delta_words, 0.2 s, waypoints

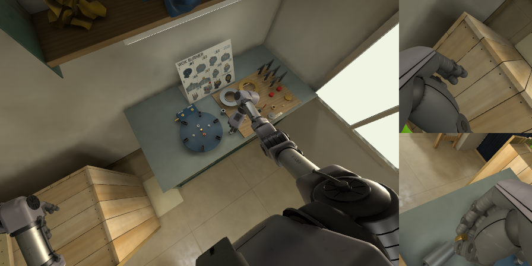R 226 856 364, -1 100 1, -55 0 -83, 4, tips 15 39 124, 22 60 125, 5 56 125, -12 43 56, -28 40 50. L -577 651 -118, 10 81 -57, 56 -52 -65, 96, tips 15 12 123, 26 -105 124, 5 -106 125, -16 -106 122, -40 -102 103. Base. Camera 943, 0 93 36, 100 0 0

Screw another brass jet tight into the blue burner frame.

R left 7 up 3 near 3 ccw 8 tipright 1 close 4t501512496i499493498m500495498r500500500l500499501 L down 1 away 1 tipaway 0 B500500500
